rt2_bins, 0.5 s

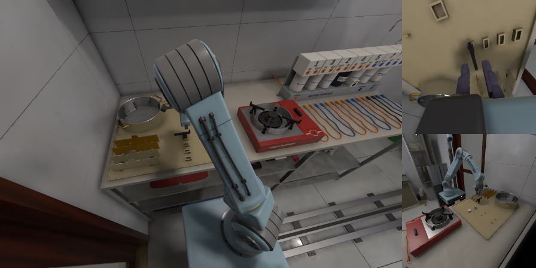R 518 138 128, 0 -1 -100, -100 6 0, 23. Base. Head -12 51. Camera 15 169 647, 62 -13 -77, -21 -98 0

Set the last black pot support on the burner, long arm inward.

0 130 140 102 127 128 136 175 128 128 128 128 128
